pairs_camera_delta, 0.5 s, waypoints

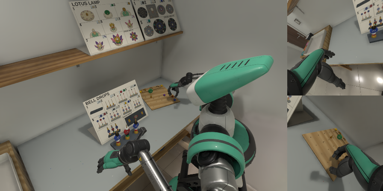R 244 -4 1411, -1 82 57, -77 -37 52, 33, tips 15 23 124, 24 71 125, 6 71 125, -10 40 66, -22 39 60. L -113 306 706, 0 83 56, 95 17 -26, 96, tips 15 12 123, 21 -106 124, 4 -106 125, -13 -107 122, -28 -104 102. Base. Camera 883, 0 -83 -56

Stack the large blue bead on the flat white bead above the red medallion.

R: position x=+29 y=+6 z=+46 rotation rx=+0.4 ry=+0.8 rz=+0.1 grip=-1 thumb thumb_x=+0 thumb_y=+0 thumb_z=+0 index index_x=+0 index_y=+0 index_z=+0 middle middle_x=+0 middle_y=+0 middle_z=+0 ring ring_x=+0 ring_y=+0 ring_z=+0 little little_x=+0 little_y=+0 little_z=+0 | L: position x=+0 y=+0 z=+0
